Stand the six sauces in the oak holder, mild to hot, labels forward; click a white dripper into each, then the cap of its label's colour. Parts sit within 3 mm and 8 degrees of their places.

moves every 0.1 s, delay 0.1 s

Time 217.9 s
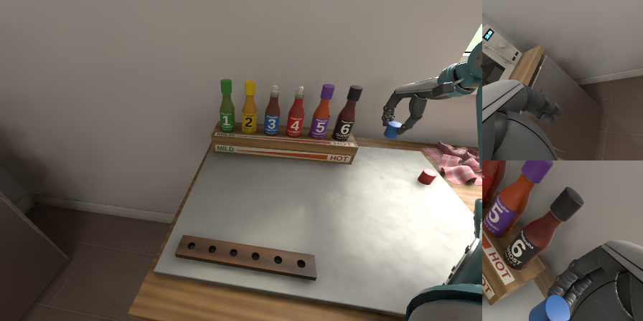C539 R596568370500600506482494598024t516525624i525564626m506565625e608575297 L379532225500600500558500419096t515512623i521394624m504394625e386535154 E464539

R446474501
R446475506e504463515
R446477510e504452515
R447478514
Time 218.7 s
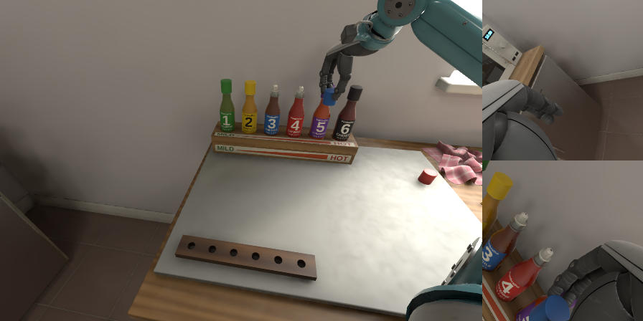C539 R552549378501600505482495598024t516525624i525564626m506565625e608536308 L379532225500600500558500419096t515512623i521394624m504394625e386535154 E464539

R451485533e458446516
R453488535
R457492535
R466496531
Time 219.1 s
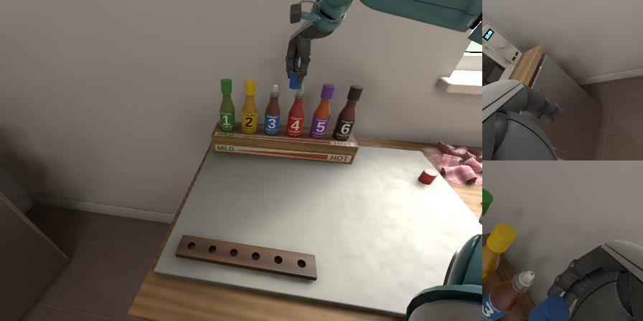C539 R533544391500600504482496598024t516525624i525564626m506565625e592511314 L379532225500600500558500419096t515512623i521394624m504394625e386535154 E464539

R477500522
R488502513
R495501506
hold
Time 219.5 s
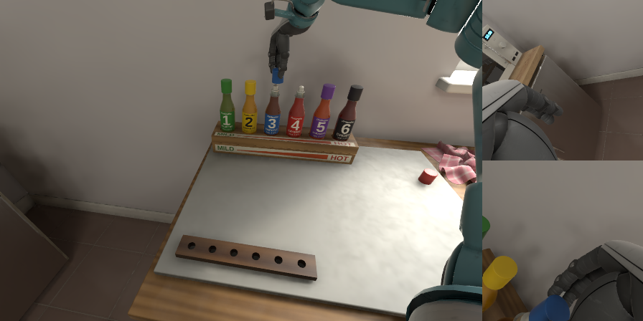C539 R524544399500600505482495598024t516525624i525564626m506565625e578506319 L379532225500600500558500419096t515512623i521394624m504394625e386535154 E464539

hold
hold
R500506500500500501500i498491497m500496499
R498512499
R498515499
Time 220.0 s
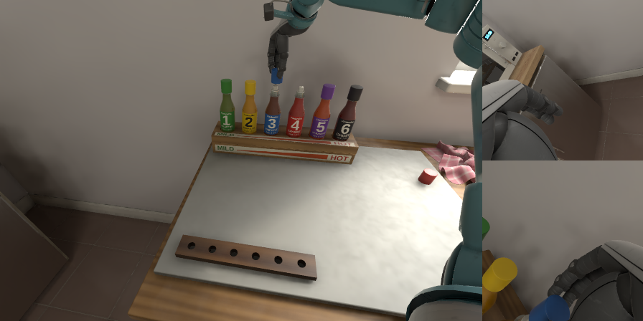C539 R524544399499600505482495598024t516525624i525564626m506565625e578507319 L379532225500600500558500419096t515512623i521394624m504394625e386535154 E464539

R499514499
R500513500
R500513500
R500509500
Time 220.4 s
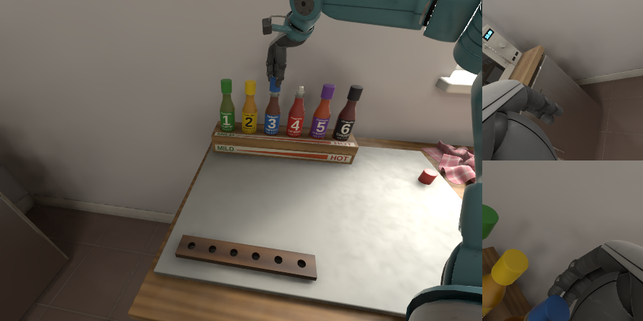C539 R523550399499600505482495598024t516525624i524564626m506565625e579509320 L379532225500600500558500419096t515512623i521394624m504394625e386535154 E464539

hold
R500500500
hold
hold
hold
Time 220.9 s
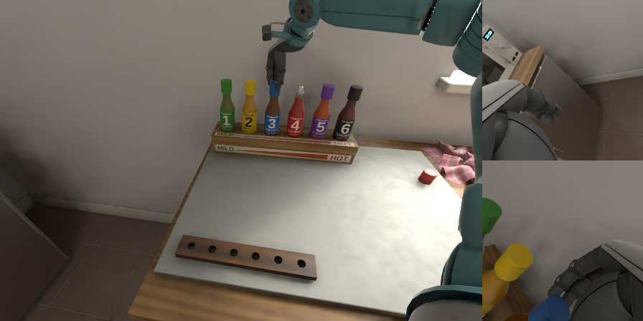C539 R523552399499600505482495598024t516525624i524564626m506565625e580509320 L379532225500600500558500419096t515512623i521394624m504394625e386535154 E464539

R500504500t502523493i498486496m500491497
R500507500t504536485i497480492m499484493
R500511500t505540482i496477491m499482492
R500515501t505541481i495476490m499481491
R501517501t506540482
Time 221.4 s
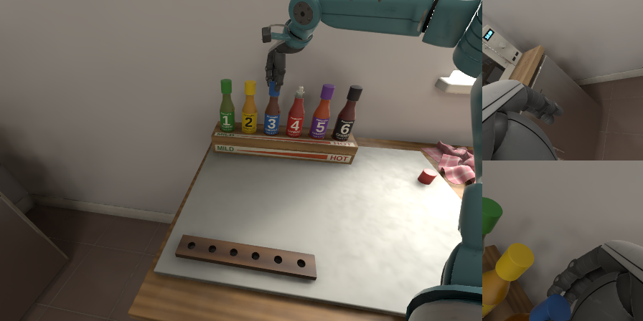C539 R523553399498600506482494598022t515527624i525563625m506564625e580510320 L379532225500600500558500419096t515512623i521394624m504394625e386535155 E464539

R501518501t505540482i496477491m499480491
hold
R502516501
R502509501
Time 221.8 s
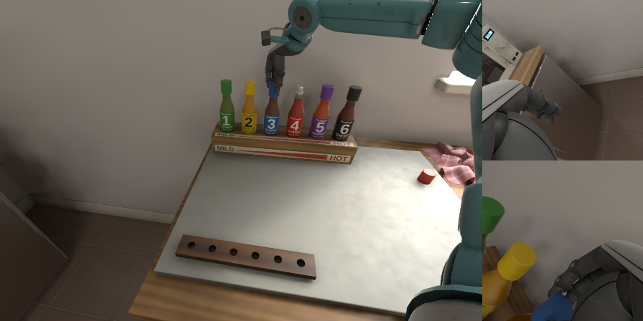C539 R523554399498600507481493598022t514527624i524563625m504564625e580510321 L379532225500600500558500419096t515512623i521394624m504394625e386535155 E464539

R502504501
R501503501
hold
hold
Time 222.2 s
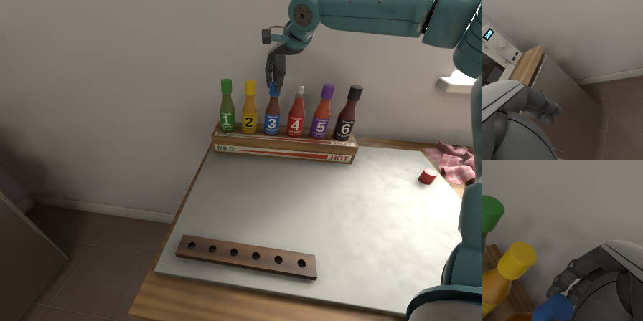C539 R523554399498600506482494598021t513527624i526562625m503564625e580510320 L379532225500600500558500419096t515512623i521394624m504394625e386535155 E464539

R501499501t506534486i495482493m502484493
R501494501t505528490i496485495m502487495
R501493501t504525492i497487496m502489496
R500492500t502522493i498488496m501490496
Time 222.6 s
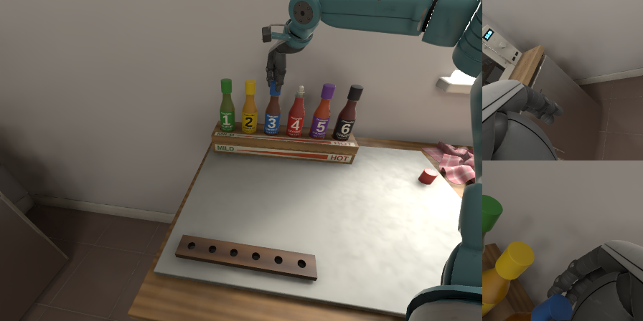C539 R524553399499600505482495598022t515526624i525563626m505564625e580509320 L379532225500600500558500419096t515512623i521394624m504394625e386535154 E464539

Rt502520494i497488496m501490496
Rt502519495i497489497m500491497
Rt501518495i497490497
Rt501517496m500492497
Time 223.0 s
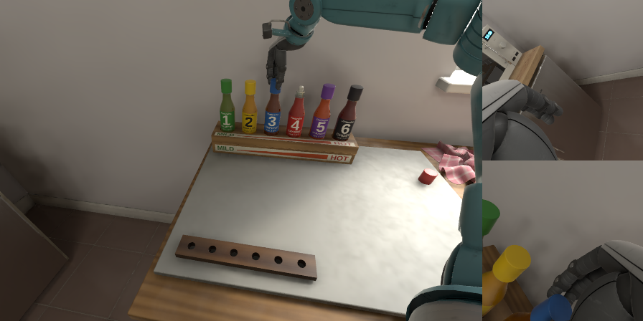C539 R524552399499600505482495598023t514526624i525563626m505564625e579509320 L379532225500600500558500419096t515512623i521394624m504394625e386535154 E464539

Ri498491497
R500501499500499500500t501516496m501493497
R500505499500497500500
R500506500500497500500t501508498i499496499m500496499
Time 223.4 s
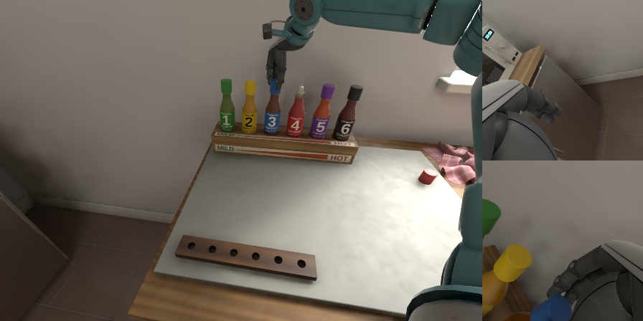C539 R524552399499600505481495598023t514525624i525563626m506564625e580509320 L379532225500600500558500419096t515512623i521394624m504394625e386535154 E464539

R500504500t500501500i499500500m499500500
Rt500499500i500501500m499501500
Rt500499500i500502500m500502500
Rt500498500i500502500m500502500
Rt500497500i500503500m500503500
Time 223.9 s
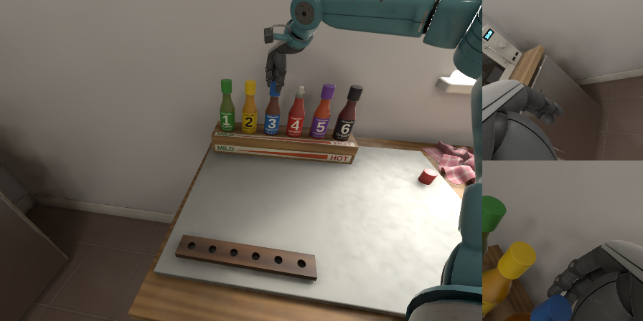C539 R523553399498600505479495598026t514524625i525564626m505566626e580510320 L379532225500600500558500419096t515512623i521394624m504394625e386535154 E464539

Rt501493500i499511499m500508500
Rt501496500i499509499m501507500
Rt501498500
Rt500501500i500501500m501501500
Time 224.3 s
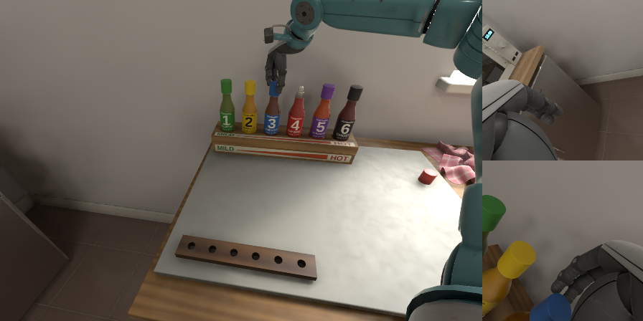C539 R524553399498600505479495598041t515518625i524574625m505573626e580510320 L379532225500600500558500419096t515512623i521394624m504394625e386535154 E464539

R500496500t500499500i500502500m501502500
R500490500
R501484498m500502500
R504481495500502500500
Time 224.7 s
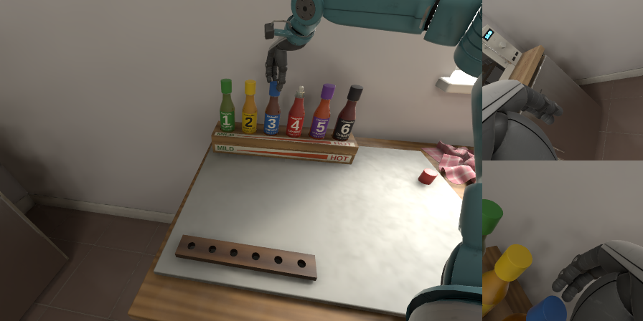C539 R524551399498600505479495598043t515518625i524576625m507575626e580509320 L379532225500600500558500419096t515512623i521394624m504394625e386535154 E464539

R513483487500504500500
R525491476500506500500
R536499469500508500500
R542504466500509500500
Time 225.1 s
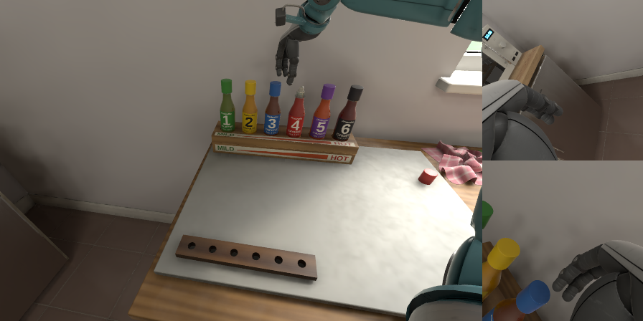C539 R531545392499600506485494599044t515518625i524577625m506576626e586508316 L379532225500600500558500419096t515512623i521394624m504394625e386535154 E464539

R545508467499510499500
R547511468499511499500e538548487
R549513470499511500500
R549514472499511500500
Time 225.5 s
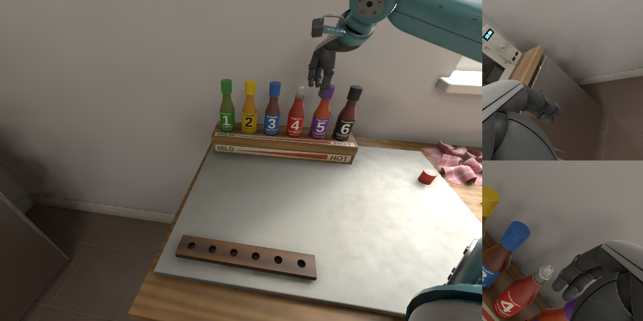C539 R550549378499600506500494600044t515518625i524577625m506576626e604522309 L379532225500600500558500419096t515512623i521394624m504394625e386535154 E464539

R549516475499511499500
R549517476499511499500
R550519478499512499500e498559490
R551521479499513499500e503543481
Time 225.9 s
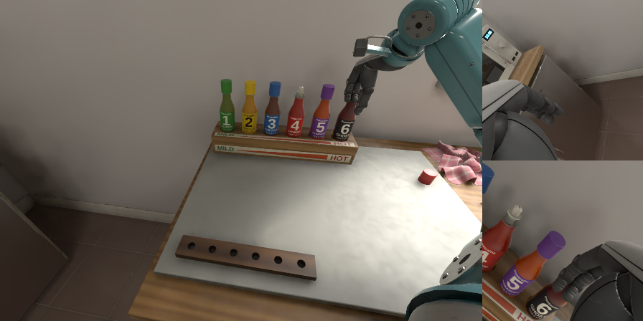C539 R567554369499600506513494599044t515518625i524577625m506576626e608554307 L379532225500600500558500419096t515512623i521394624m504394625e386535154 E464539

R553521480499513499500e508533474
R553521482499512499500e509527471
R553523485499512499500e511521467
R553525487499512499500e514514462
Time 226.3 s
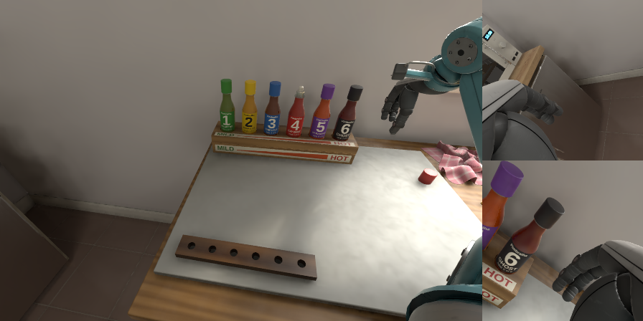C539 R589562361500600506530494595044t515518625i524577625m506576626e610570297 L379532225500600500558500419096t515512623i521394624m504394625e386535154 E464539

R553525489499512499500e514509462
R552526492499512499500e509510468
R550528496500512499500e503513475
R548531500500511499500e500513480
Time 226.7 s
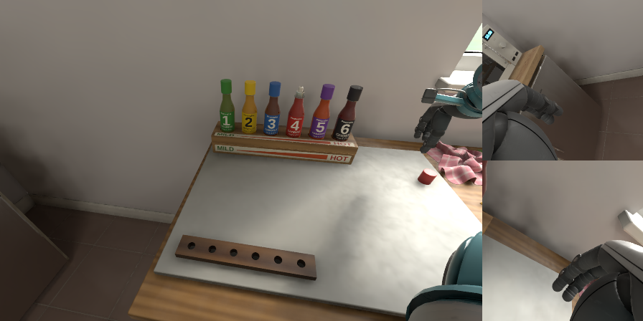C539 R610573357501600505546495589044t515518625i524577625m506576626e615576283 L379532225500600500558500419096t515512623i521394624m504394625e386535154 E464539

R543533504500510499500
R536535508500510500500
R525533508500508500500
R513525506500505499500
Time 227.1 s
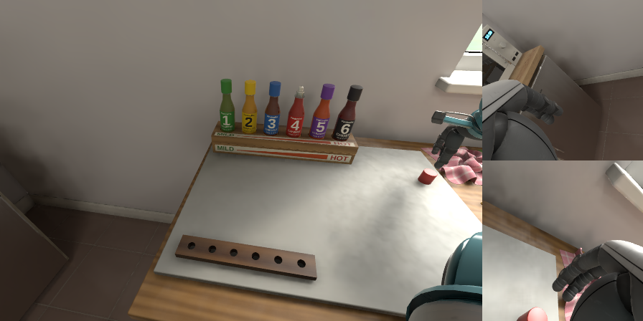C539 R630588358502600504560496580044t515518625i524577625m506576626e615580276 L379532225500600500558500419096t515512623i521394624m504394625e386535154 E464539

R504515504500503499500
hold
hold
hold
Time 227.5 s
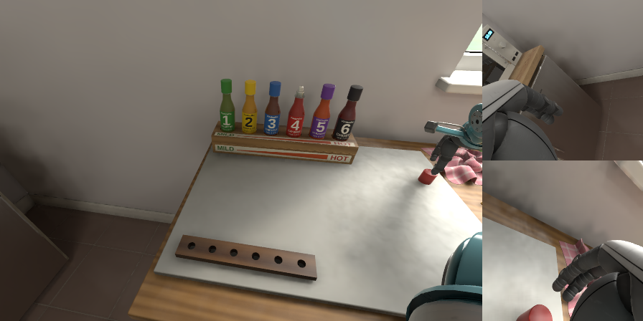C539 R632594360503600504563495577044t515518625i524577625m506576626e614582275 L379532225500600500558500419096t515512623i521394624m504394625e386535154 E464539

R499508500501500500500
R499516500
R500520500
R500518500
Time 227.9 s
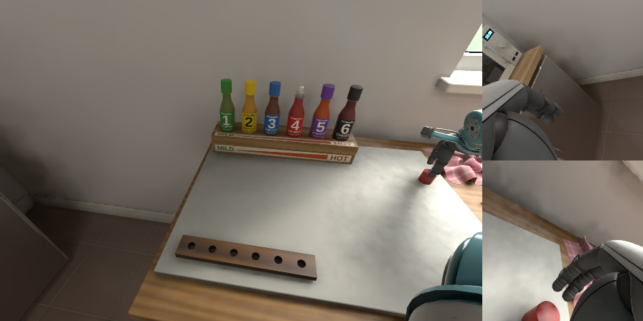C539 R632598360503600505563494577044t515518625i524577625m506576626e613584274 L379532225500600500558500419096t515512623i521394624m504394625e386535154 E464539

R500511500
R500504500
hold
Rt500504500i500497500m500497500
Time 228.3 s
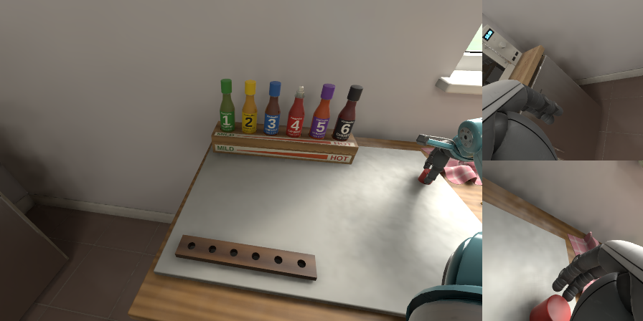C539 R632602360503600505563494577044t515518625i524577625m506576626e612586273 L379532225500600500558500419096t515512623i521394624m504394625e386535154 E464539

Rt500506500i500495500m500494500
hold
Rt500505500i500495500m500494500
Rt500505500i500495500m500494500
Rt500505500i500495500m500494500
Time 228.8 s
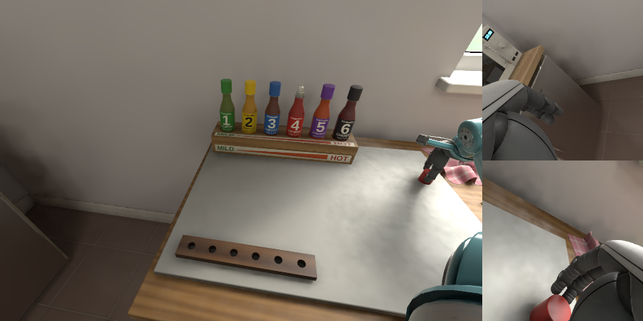C539 R632602360503600505563494577033t515523625i524571625m506570626e612586273 L379532225500600500558500419096t515512623i521394624m504394625e386535154 E464539

Rt500505500i500495500m500494500
Rt500500499i500495500m500500499
Ri500495500
Rt500506499i499499500m500496499
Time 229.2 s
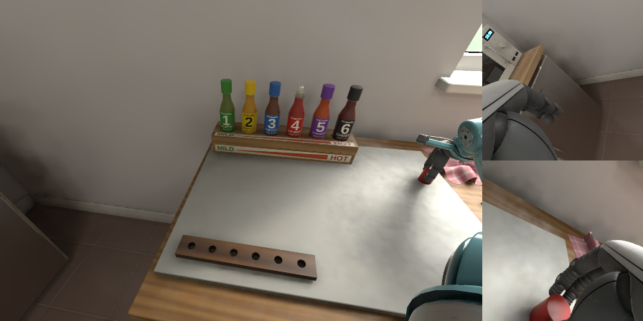C539 R632602360503600505563494577026t515525625i524566625m506567626e612586273 L379532225500600500558500419096t515512623i521394624m504394625e386535154 E464539

Rt501512498i499498499m500493498
Ri499499499m500494499
Rt501512498i499497499m500494498
Ri499496499
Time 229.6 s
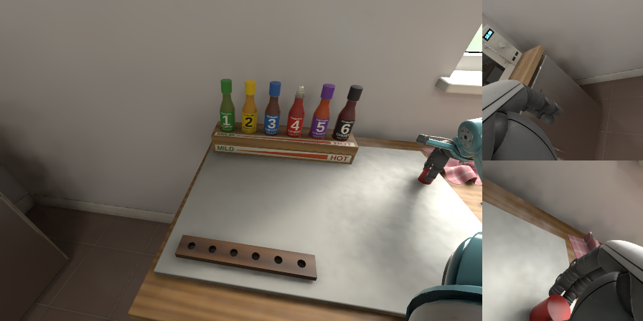C539 R632602360503600505563494577025t515526625i524566625m506566626e612586273 L379532225500600500558500419096t515512623i521394624m504394625e386535154 E464539

Rm500493498
Rt501511497
Rt501512497
Ri500495499
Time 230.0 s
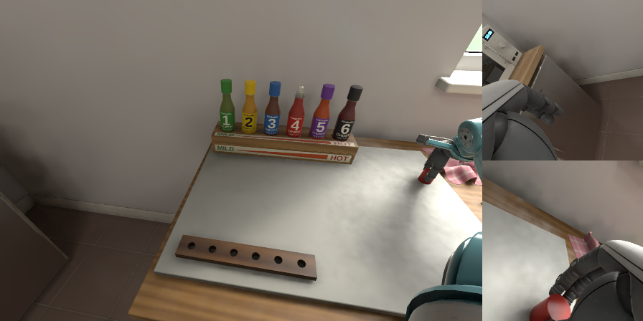C539 R632602360503600505563494577025t515526625i524566625m506566626e612586273 L379532225500600500558500419096t515512623i521394624m504394625e386535154 E464539

R500497500m500492497
R499490500
R494480501
R484469503
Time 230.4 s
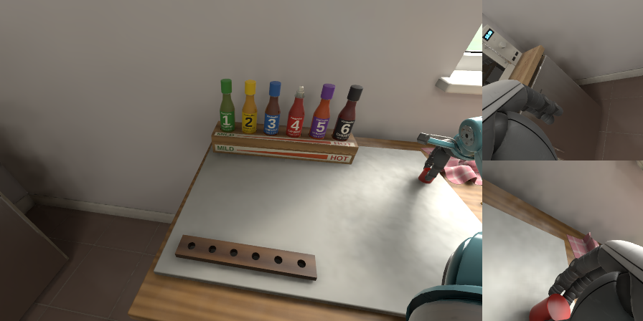C539 R632600360503600505563495577024t515527625i524566625m507566626e612585273 L379532225500600500558500419096t515512623i521394624m504394625e386535154 E464539

R473463505
R464461505e505481521
R459463504
R456466504t500513497
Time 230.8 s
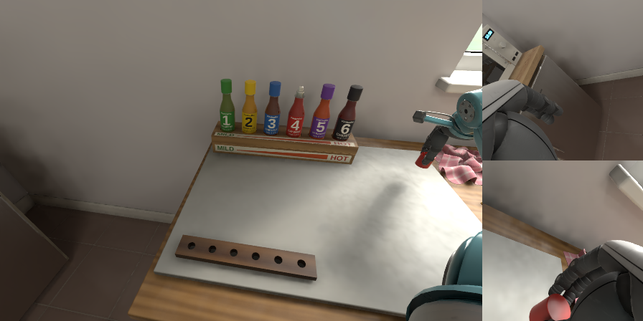C539 R622586361503600505563494577024t515527625i524566625m507566626e614580280 L379532225500600500558500419096t515512623i521394624m504394625e386535154 E464539

R454468506t500514496i499495498
R453469507i499494498m499491496
R453470508t501515496e499464529
R453471509i499495499e501453525
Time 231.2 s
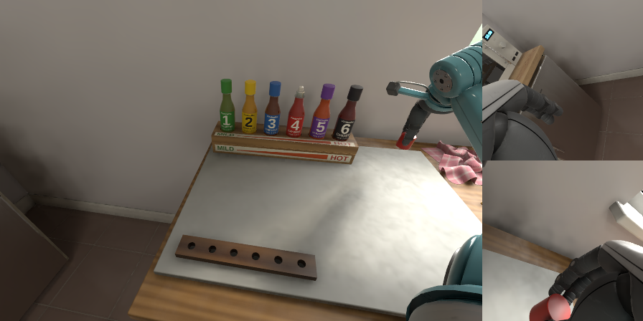C539 R605574363503600505563494577024t515527625i524565625m507566626e614570292 L379532225500600500558500419096t515512623i521394624m504394625e386535154 E464539

R452472511e497447526
R451474513
R452475516
R453475519
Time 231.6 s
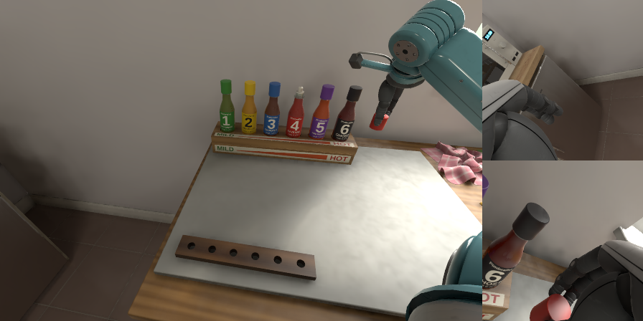C539 R582561368504600504563494577024t515527625i524565625m506566625e612550303 L378533225500600500558500419096t515512623i521394624m504394625e386535154 E464539

R453476521
R453477523e467453523
R455479527
R456481531
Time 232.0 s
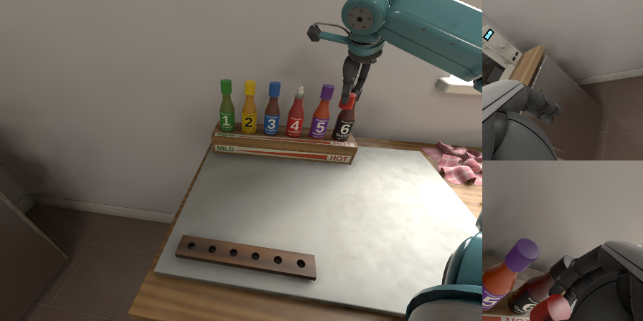C539 R563551376504600504564494577024t515527625i524565625m506566625e601527313 L379533225500600500558500419096t515512623i521394624m504394625e386535154 E464539

R460483533
R465487534
R474494530
R484500522
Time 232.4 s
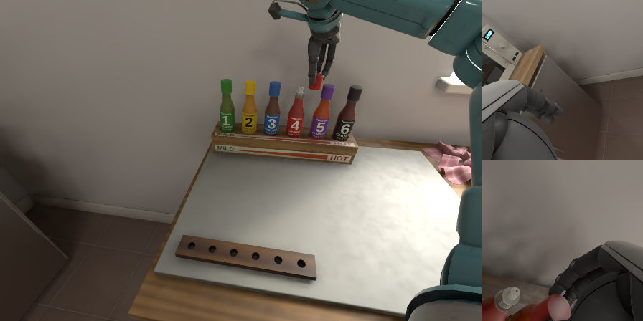C539 R548544388503600504564495577024t515527625i524565625m506566625e582514321 L379532225500600500558500419096t515512623i521394624m504394625e386535154 E464539

R494502513
hold
hold
R500500500
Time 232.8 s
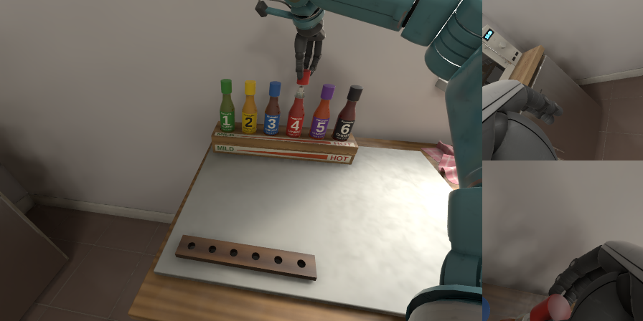C539 R541544396503600504563495577024t515527625i524565625m506566625e575512323 L379532225500600500558500419096t515512623i521394624m504394625e386535154 E464539

hold
R500501500
R500507501
R500513501
R500515501
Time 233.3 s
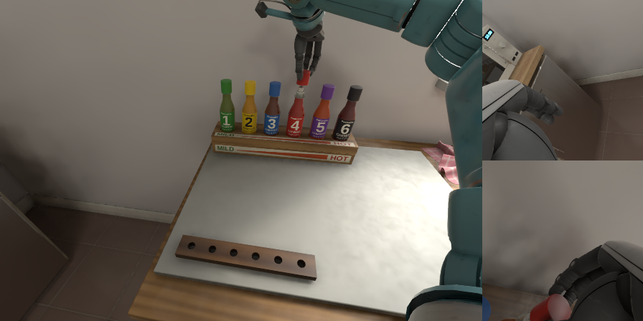C539 R541545396503600505563494577024t515527625i524565625m506566625e575512323 L379532225500600500558500419096t515512623i521394624m504394625e386535154 E464539

R500514501
R500513500
R500512500t500514496
R500508500
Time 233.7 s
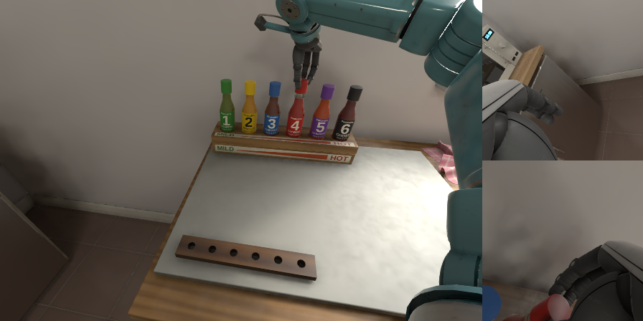C539 R541551396503600505563494577024t515527625i524565625m506566625e576515324 L379532225500600500558500419096t515512623i521394624m504394625e386535154 E464539

hold
hold
R500504500t501518495i499493498m500489496
R500507500t502531489i498486496m500484493
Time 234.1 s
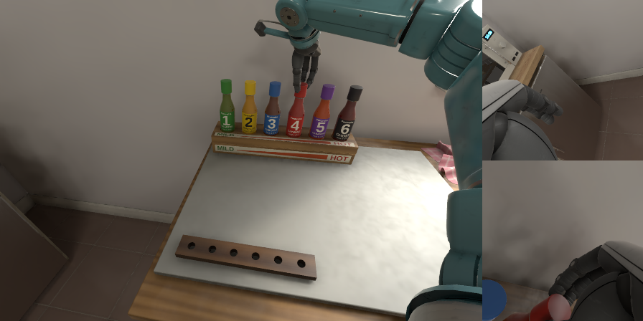C539 R541553396503600505563494577024t515527624i524565625m506566625e577515324 L379532225500600500558500419096t515512623i521394624m504394625e386535154 E464539

R500511500t504541482i497481493m499478490
R500515501t504541481i497481493
R501517501
R501518501t506540481m501479491
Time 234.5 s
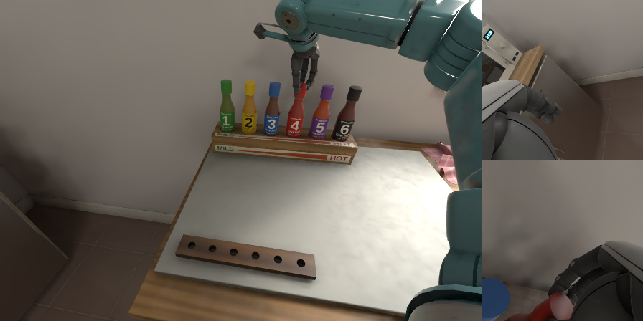C539 R541554397503600506563494577021t514529624i525565625m503565625e577516325 L379533225500600500558500419096t515512623i521394624m504394625e386535155 E464539

hold
hold
R502509501
R502504501e501504501
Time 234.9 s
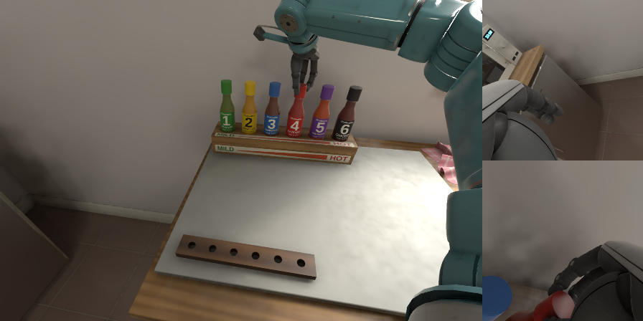C539 R541555397503600506563494577021t514529624i525565625m503565625e577516325 L379533225500600500558500419096t515512623i521394624m504394625e386535155 E464539

R501504501
R501504501
hold
hold
R501499501t505537483i496482494m502480491
